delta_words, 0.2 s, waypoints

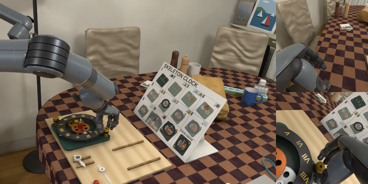R -60 668 987, 2 100 -1, 63 0 78, 31, tips 17 24 123, 26 71 125, 6 70 125, -13 40 67. L -366 561 1308, 45 84 -29, -40 -10 -91, 13, tips 16 -26 123, 25 -67 125, 6 -43 74, -13 -40 67. Base. Camera 736, 5 44 90, 99 -11 0

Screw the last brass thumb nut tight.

R right 0 close 1t500500500i500498500m500498500r500500500 L right 0 open 1t500500500i499500500m500500500r500500500 B500500500
